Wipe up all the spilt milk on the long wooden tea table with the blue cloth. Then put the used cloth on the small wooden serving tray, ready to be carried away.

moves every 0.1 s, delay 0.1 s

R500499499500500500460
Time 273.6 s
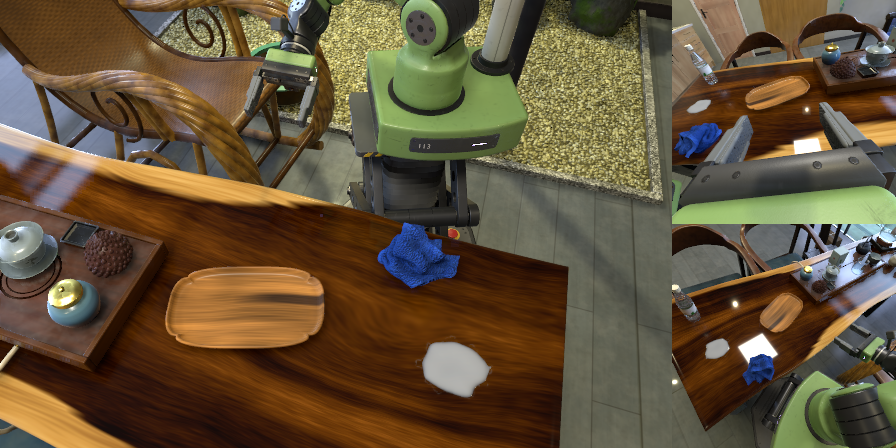C553 R470656429473535410404499528094e489580497

R503500496500498500460
R506501491501495500460
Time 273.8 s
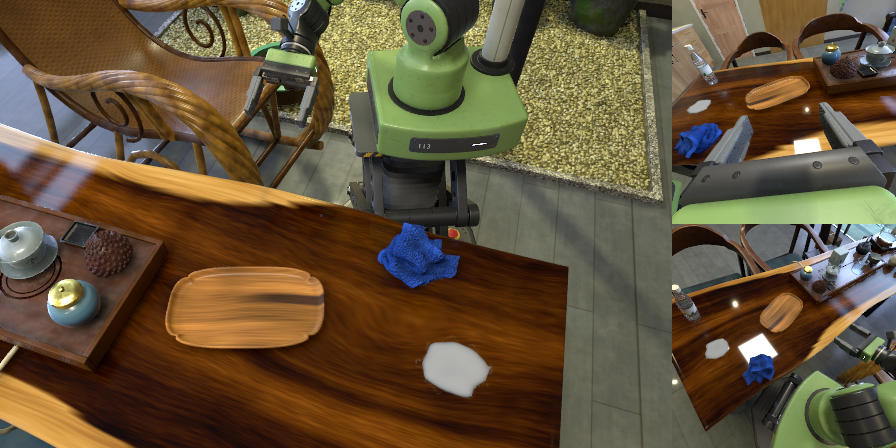C553 R470656428474535410404499527094e488580497

R511502483502491500500
R515503477503488499500
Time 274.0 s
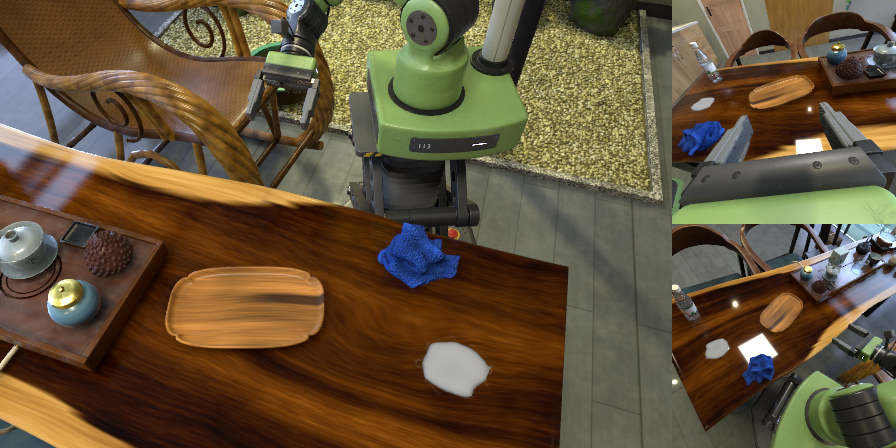C553 R472656425480536409402499521083e486580494

R519505473503485499467
R522505471504483499500
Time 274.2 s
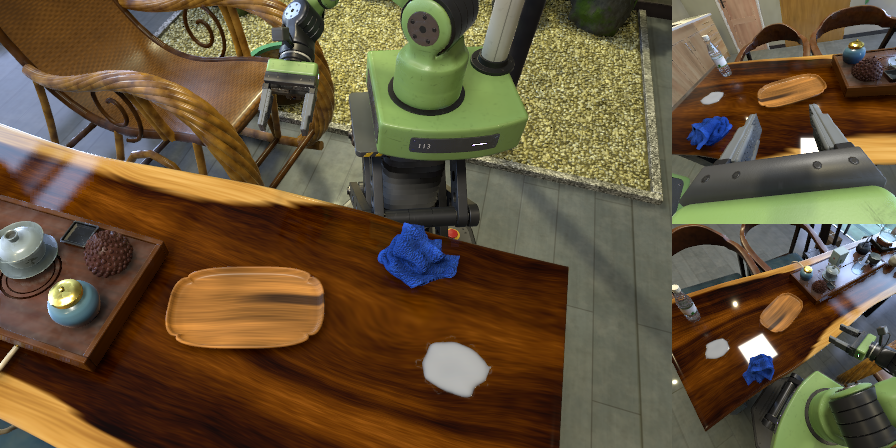C553 R476657419491538408400499510054e483579489

R523505471504483500500
R523505472504483500500
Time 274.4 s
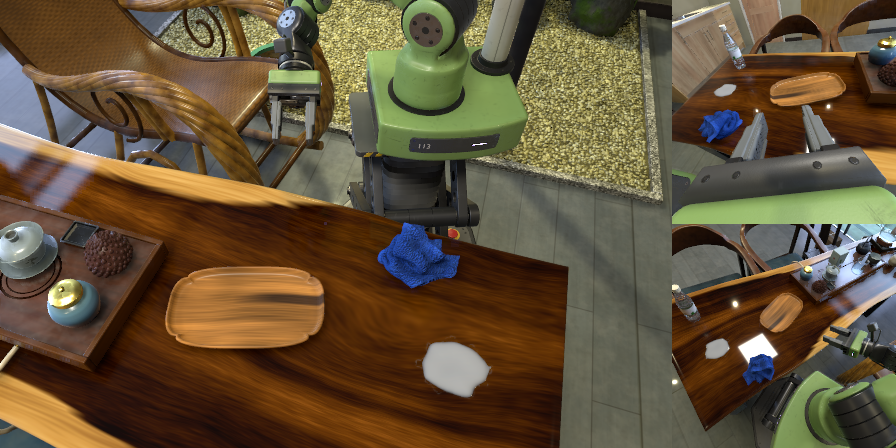C553 R481659413503541409400499496050e480578483

R524505474504483500500
R525505475504483501500
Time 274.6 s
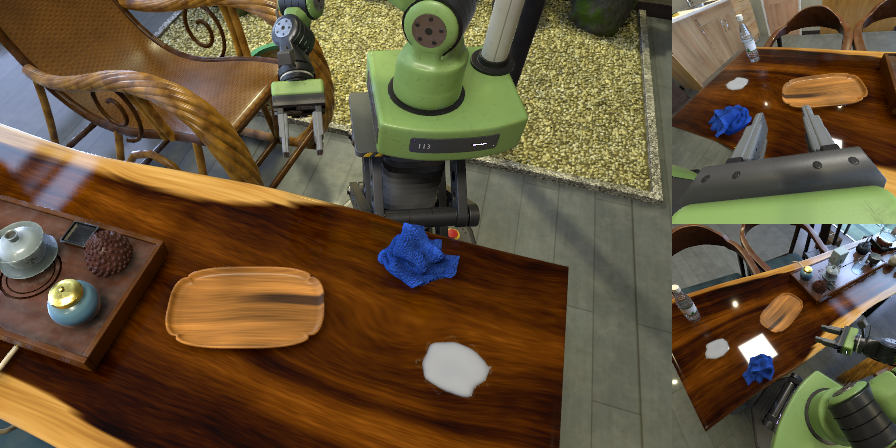C553 R486660407515544411401499483050e477577476

R526505476503483501500
R527505477503482501500
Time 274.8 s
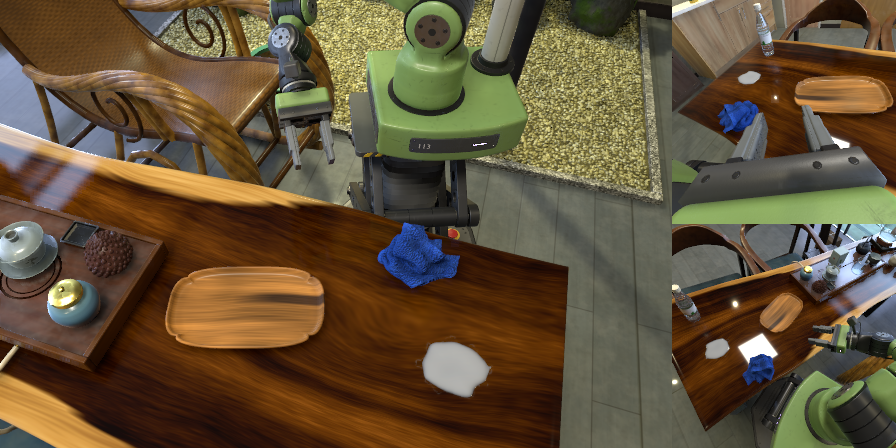C553 R492661401526546415404499471050e475577469

R527505478504482501500
R529505480504483501500
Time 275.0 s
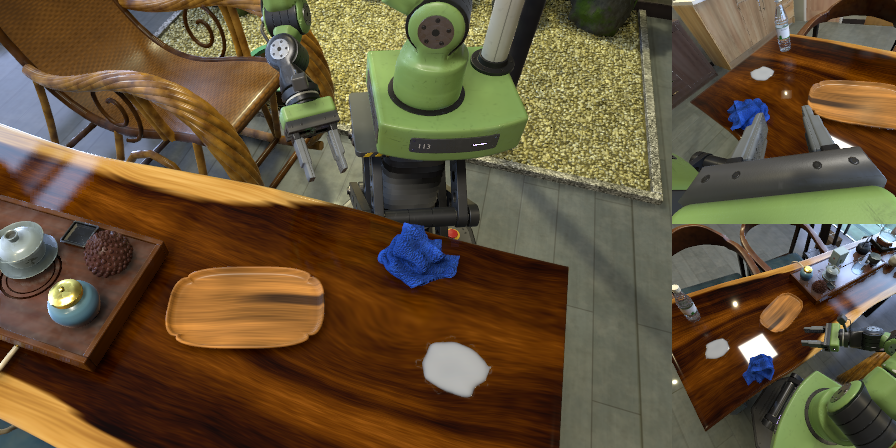C553 R498663396537548421409499458050e473577461

R531505482503483502500
R532505484503483502500
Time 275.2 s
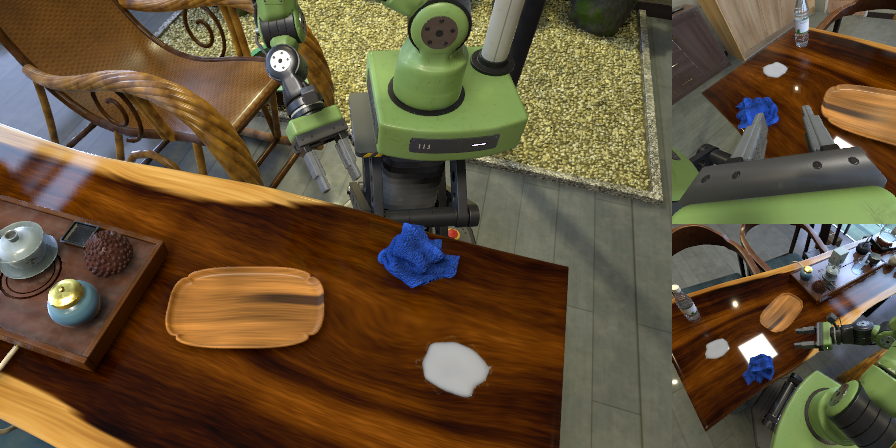C553 R505664392546551427416499446050e472576453

R533505487503483502500
R535505489503483502500
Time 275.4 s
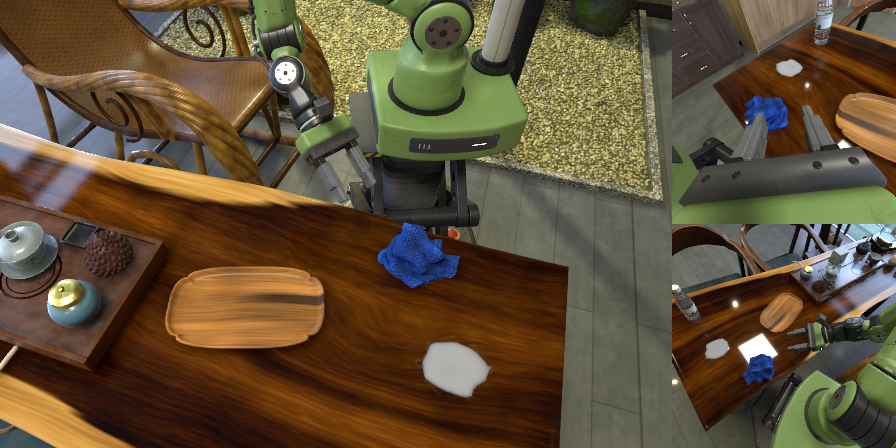C553 R512666389554553435424500436050e473576445

R537505490503483503500
R537507490503483503500
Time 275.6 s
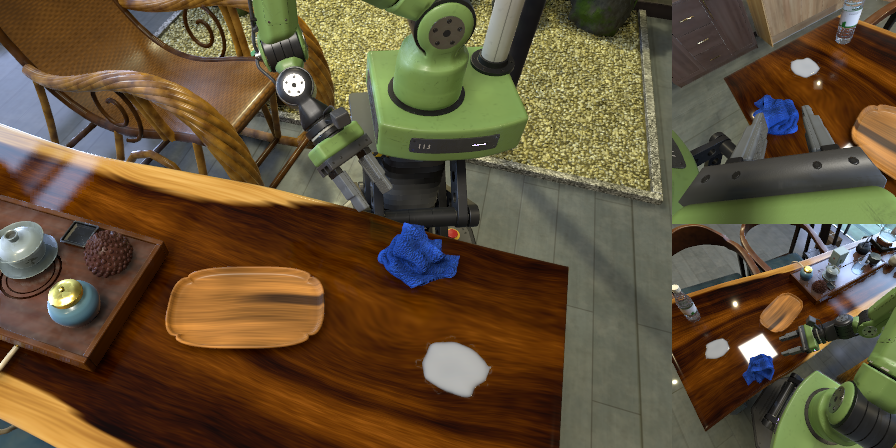C553 R520667387561556444433500426050e474576437

R536511489502483503500e505506464
R535515488502483503500
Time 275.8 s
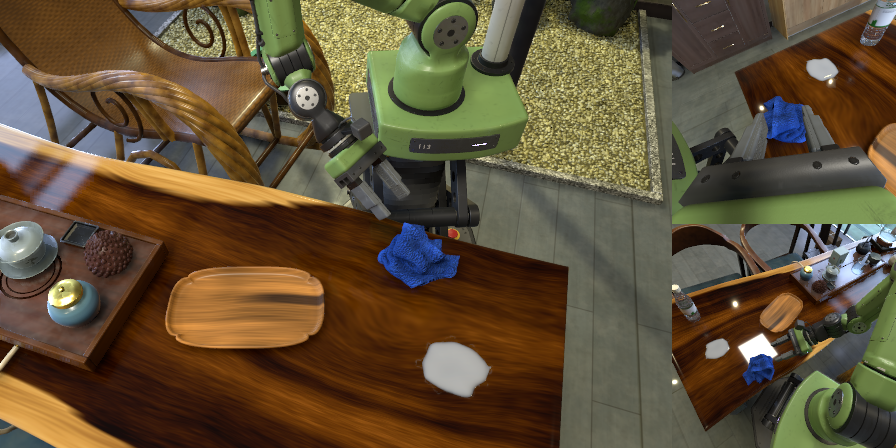C553 R528670384567558453443500418050e475577429

R530518488502485502500
R526519489501488502500
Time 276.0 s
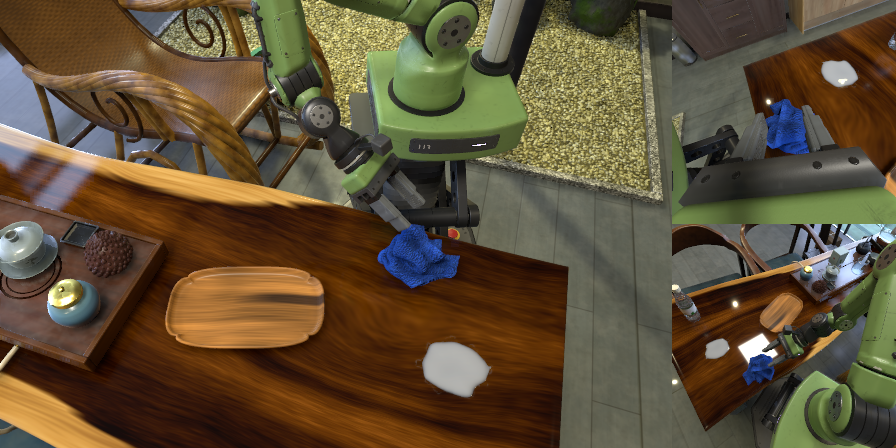C553 R535674382571560463453500412050e476580420

R518518491501492502500
R511514494501495502500
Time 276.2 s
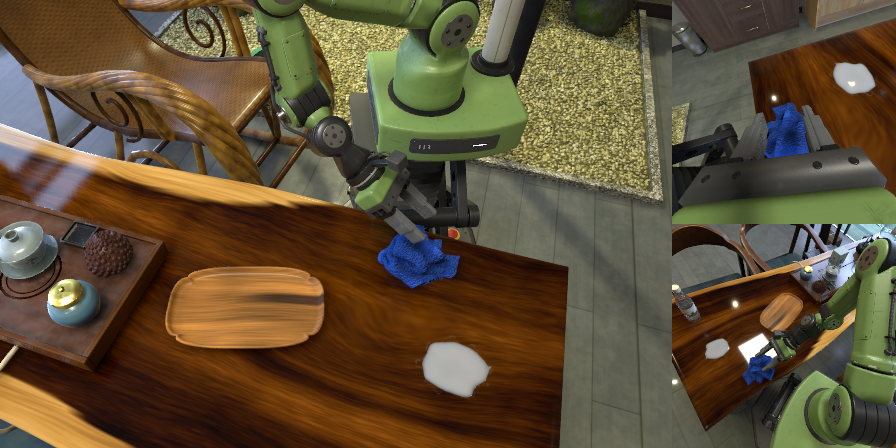C553 R540678379573561468459500409050e478584414

R506508497500497501500
hold
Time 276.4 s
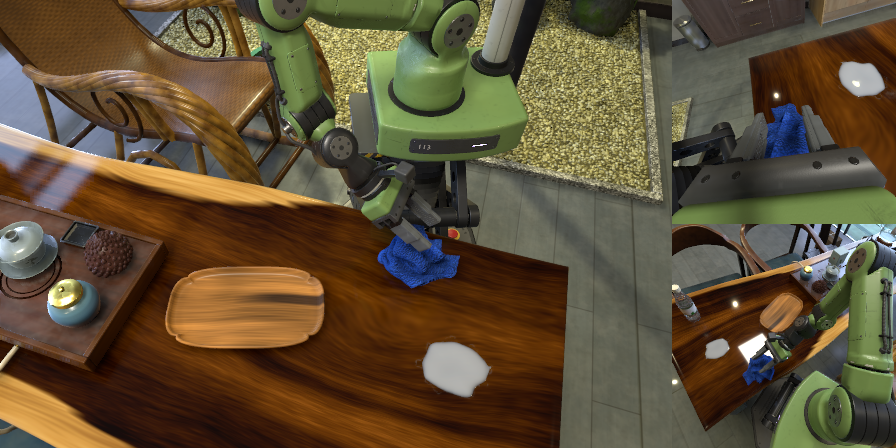C553 R541680378573562470462500408050e478586411

hold
R500498501500500500500
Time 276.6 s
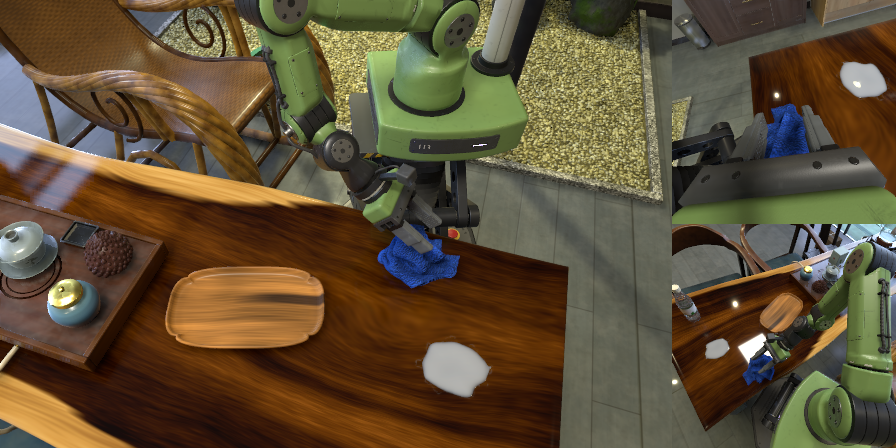C553 R541681378573562470462500407050e478586411

hold
R500501501
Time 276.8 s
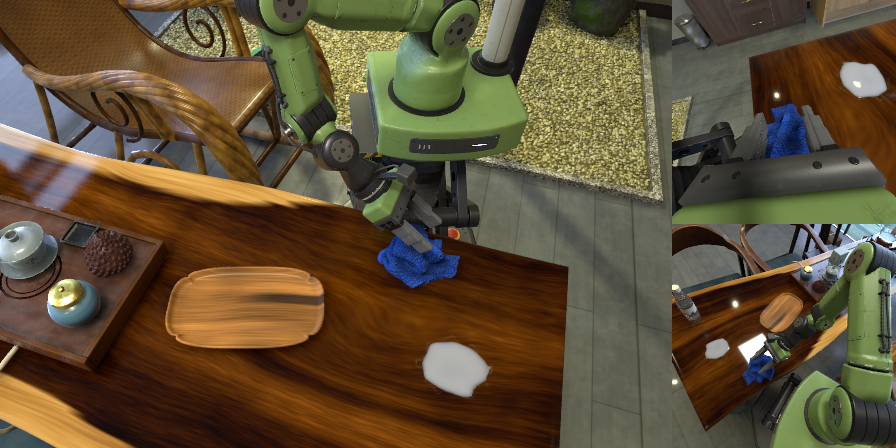C553 R541680378573562470462500407050e478586411

R499507501
R498514501
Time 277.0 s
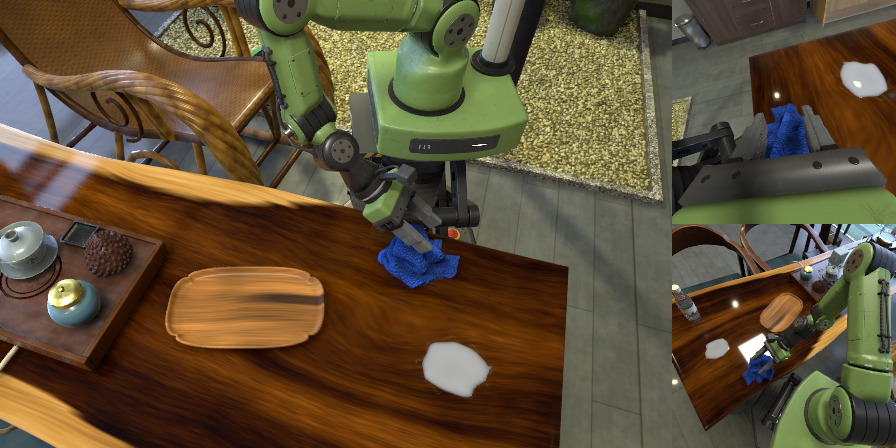C553 R541682378573562470462500407050e478588410

R498520500
R498522500
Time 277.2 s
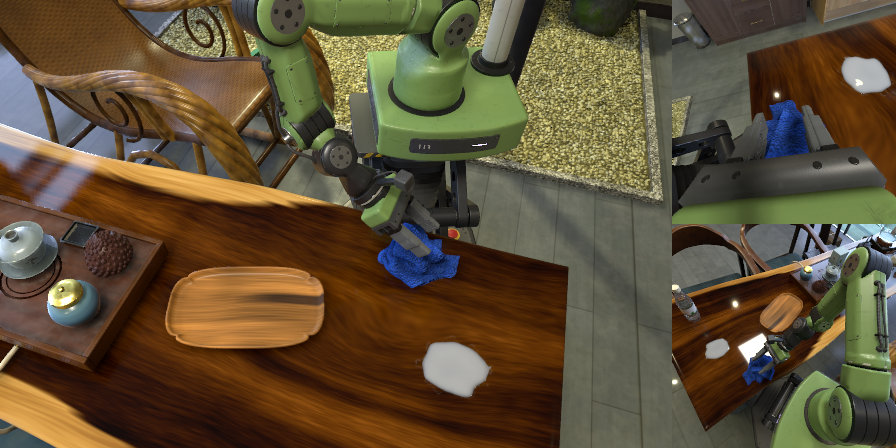C553 R541686378573561470462500407050e477592410

R498519501
R499515501
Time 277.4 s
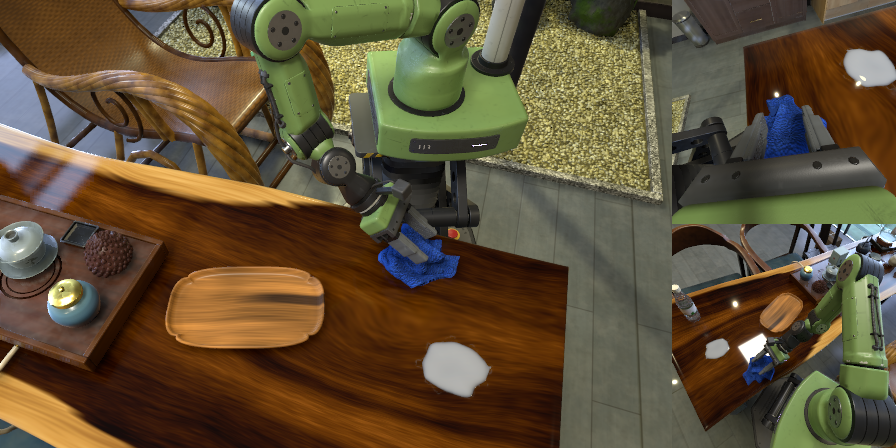C553 R540691378573561470462500407050e476597409

R500510501
R500506501
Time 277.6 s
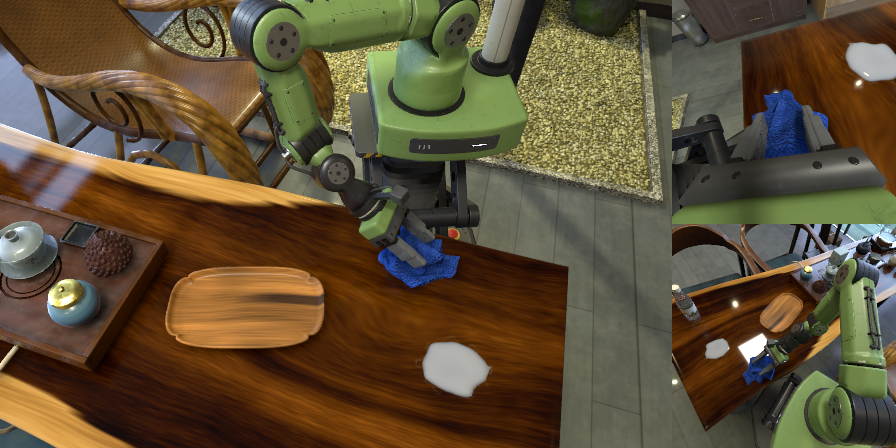C553 R540694378573561470462500407050e475600408

R500502501
hold
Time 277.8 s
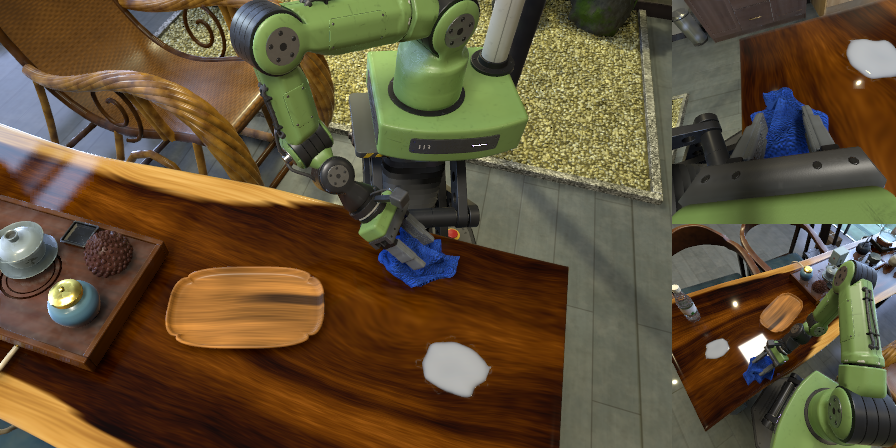C553 R540695378573561470462500407050e475600408

hold
hold
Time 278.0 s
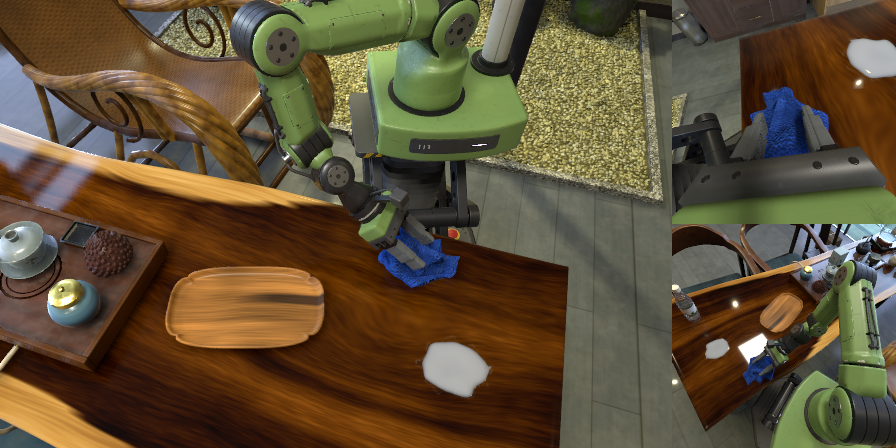C553 R540695378573562470462500407050e475600408

hold
hold
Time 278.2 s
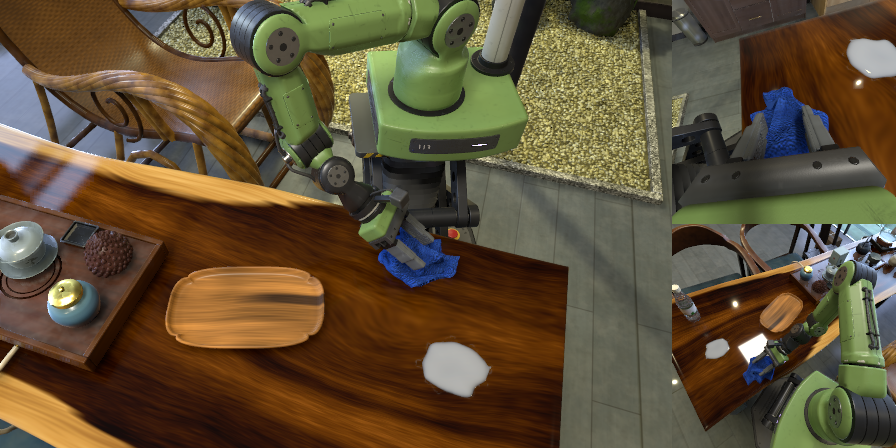C553 R540694378573562470462500407050e475600408

R501498501
hold
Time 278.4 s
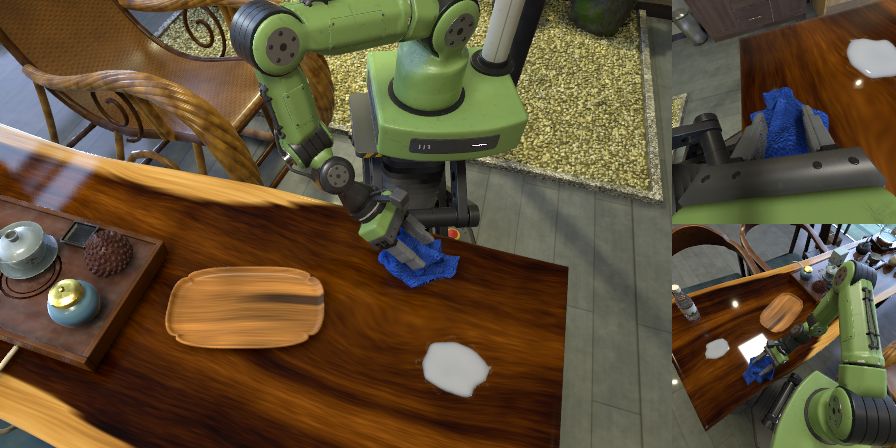C553 R540694378573562470462500407050e475600408

hold
R500500501500500500460
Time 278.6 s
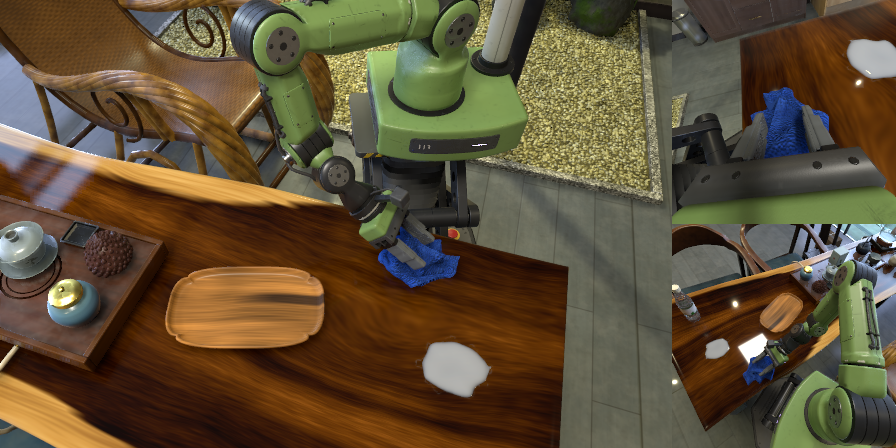C553 R540694378573562470462500407050e475600408

R500501501500500500490
R500502501500500500490
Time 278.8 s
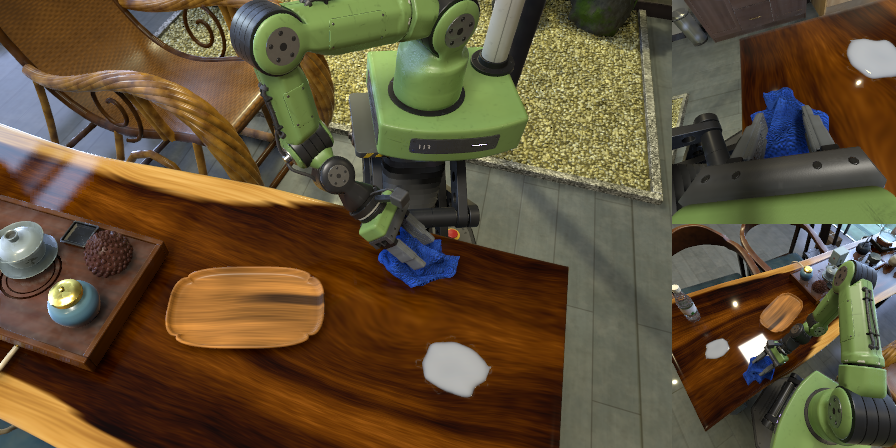C553 R540695378573562470462500407050e475600408

R500502501500500500490
R500502501500500500490
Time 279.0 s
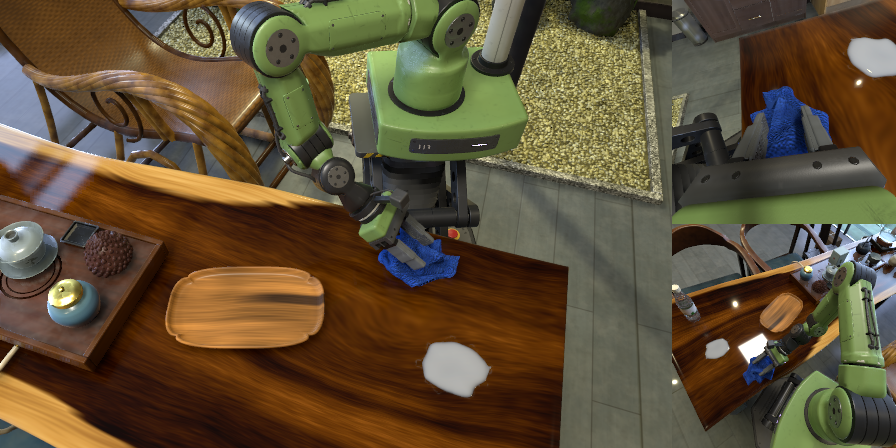C553 R540695379573561470462500407040e475601408

R500501501500500500490
R500499500500500500490
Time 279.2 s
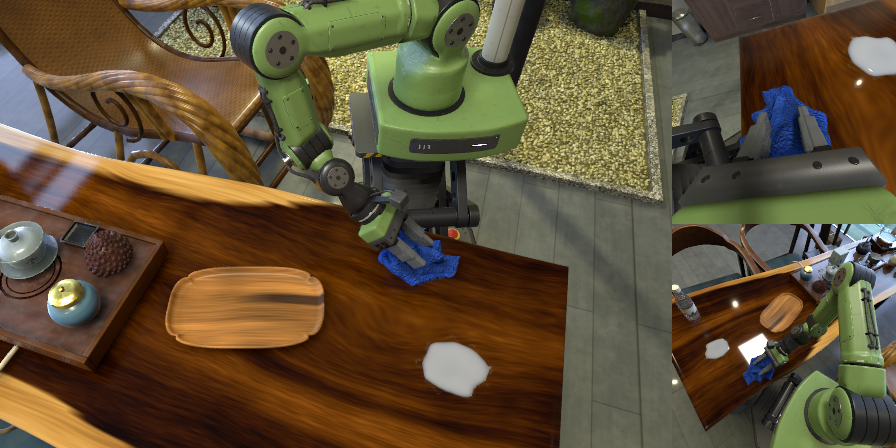C553 R540696379573561470462500407040e475602408

R501499500500500500490
R501499501500500500490
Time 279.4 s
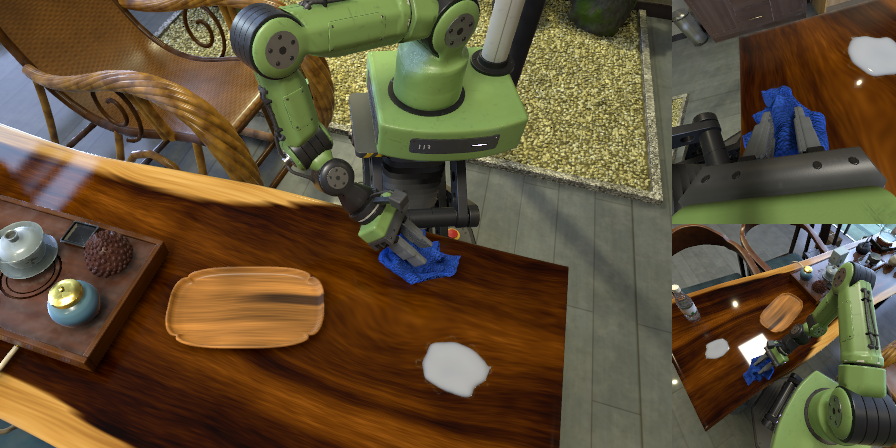C553 R540696378573561470462500407030e475602408

R500499501500500500490
R500500501500500501490
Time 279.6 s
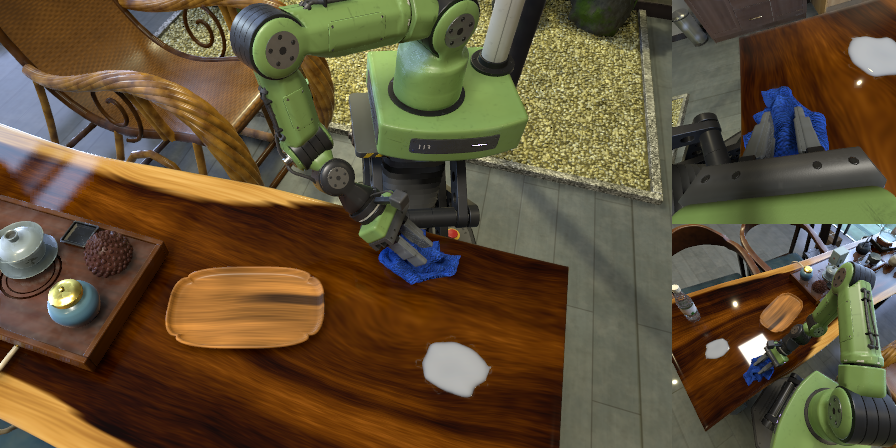C553 R540695379573561470462501407030e475602408

hold
R500499500500500500490
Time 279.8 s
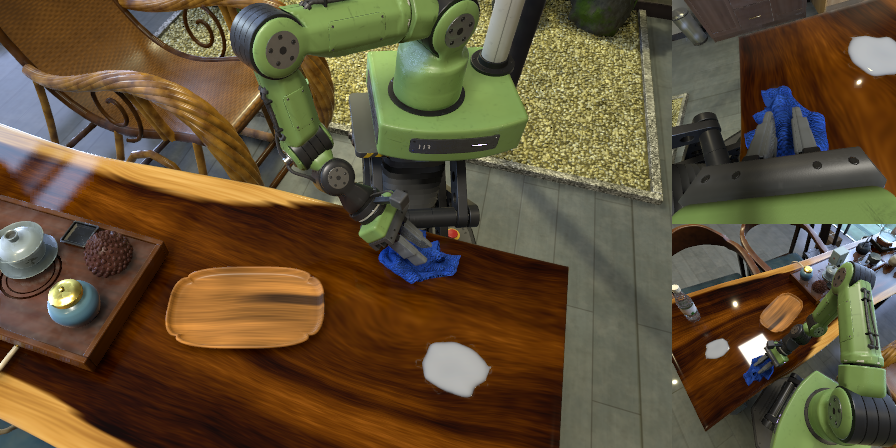C553 R540696379573562470462500407020e475601408

R500499500500500500490
R500499501500500500493
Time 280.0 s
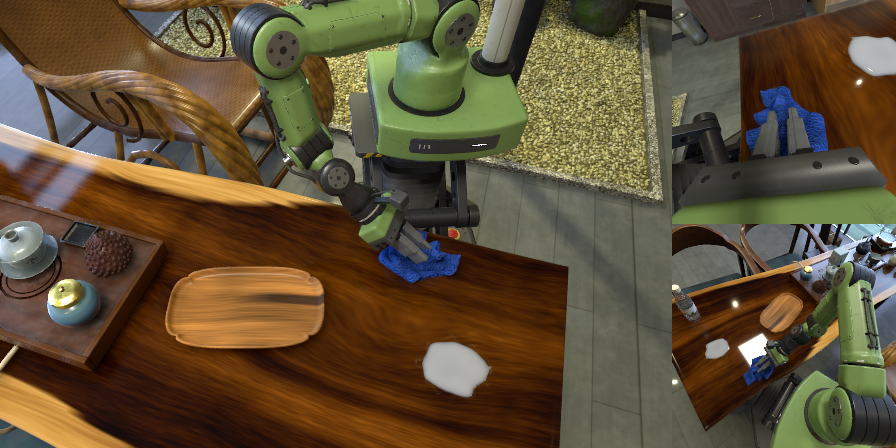C553 R540696378573562470462500407012e475601408

R500499501500500500494
R500499501500500500495
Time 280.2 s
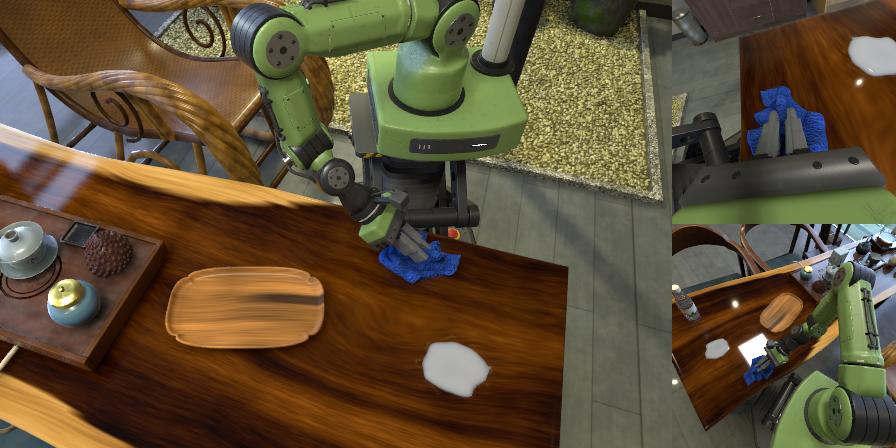C553 R540696379573562470462500407010e475601408

R500500501500500500495
R500500501500500500495
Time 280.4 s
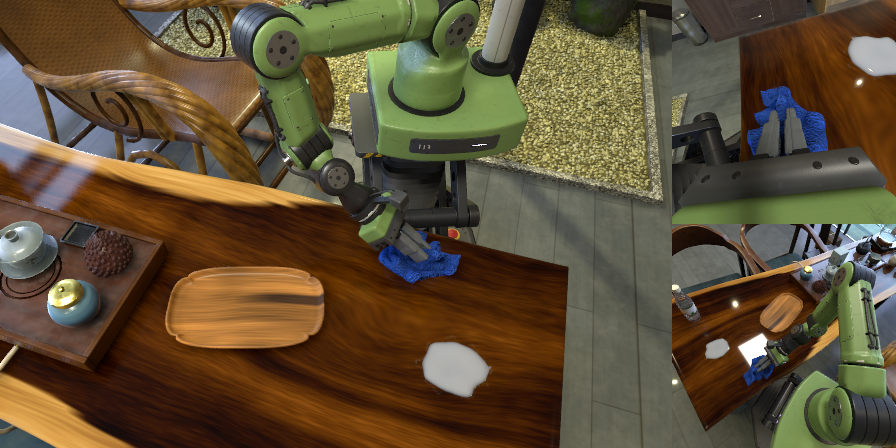C553 R540696379573561471462501407010e475601408

hold
hold
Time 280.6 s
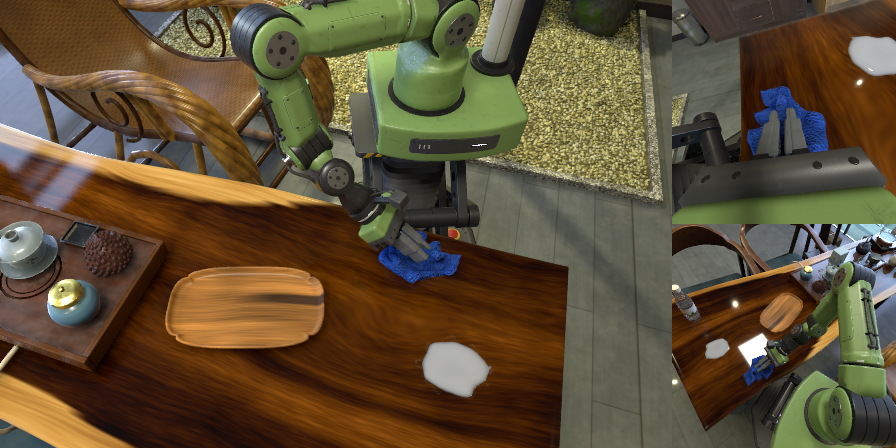C553 R540696379573561471462501407010e475602408

hold
R501492498
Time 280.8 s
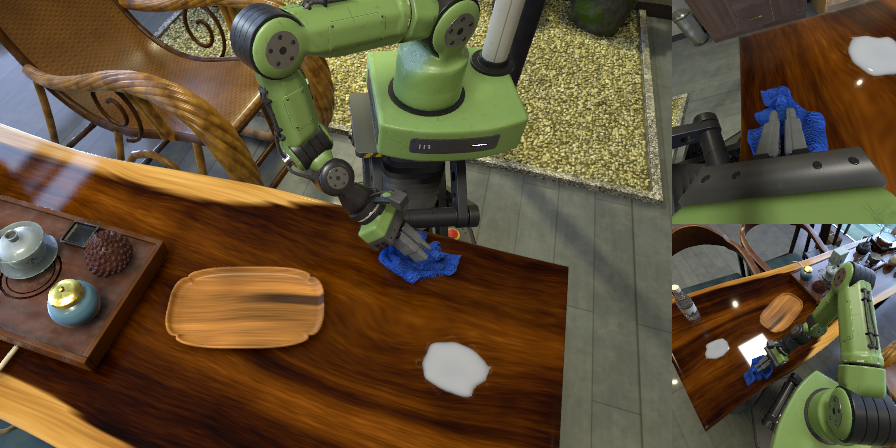C553 R540696379573561471462501407010e475602408

R501483495499501500500
R503474490499503500500
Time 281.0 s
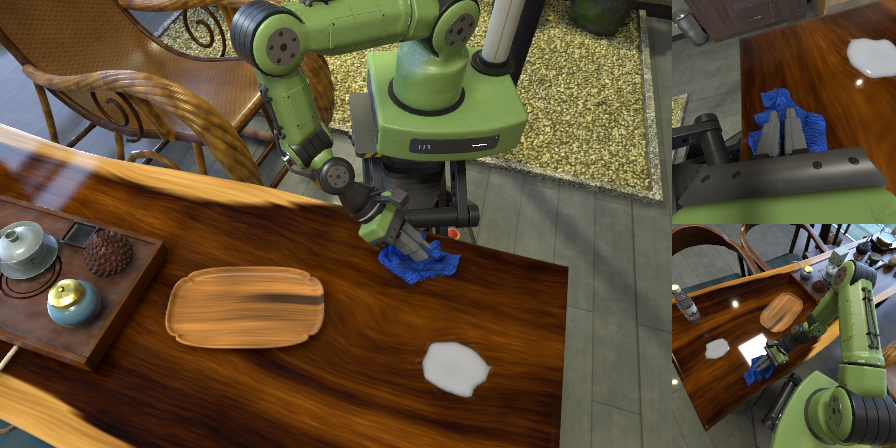C553 R540692377573561470462500408010e476598408

R504468484500504500500
R505467474500506499500
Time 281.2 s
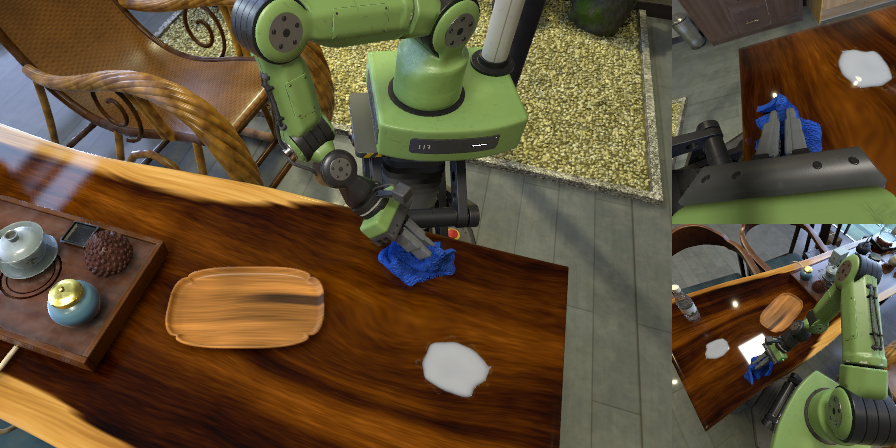C553 R541686374572562468459500409010e478592408

R506469464499509499500
R507477456499511499500
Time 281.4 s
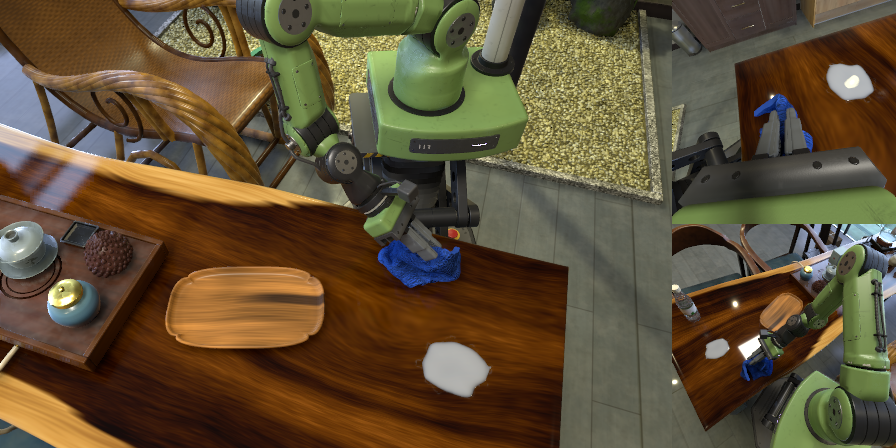C553 R542679366570561463453501412010e481586406

R508486451499512499500
R508494449498513499500
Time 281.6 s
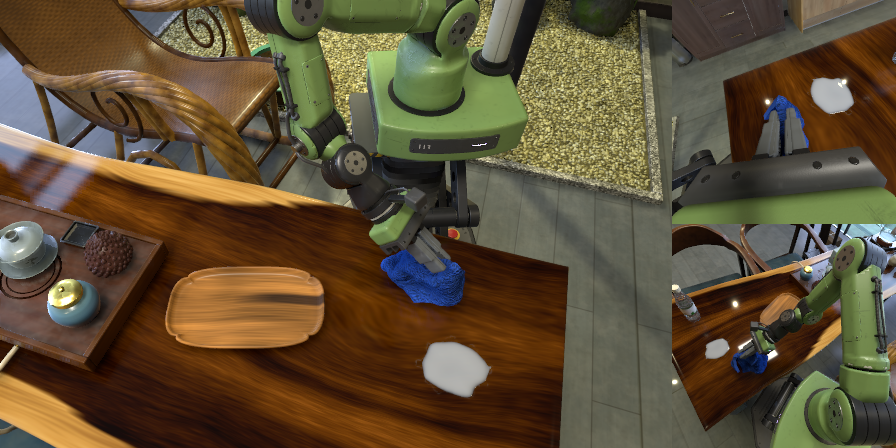C553 R544676355567560457446501416010e485585403

R507498449498514499500
R507499449499514499500
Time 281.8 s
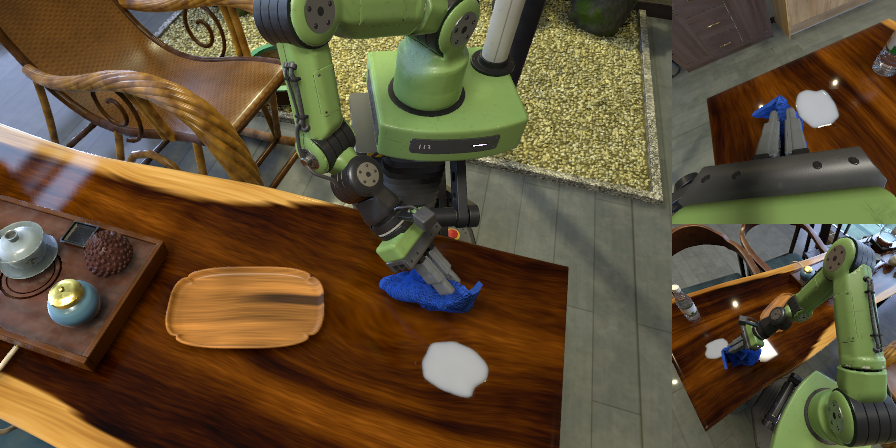C553 R546676344564559450438501421010e488586398

R507499449499513499500
R507504452498513499500
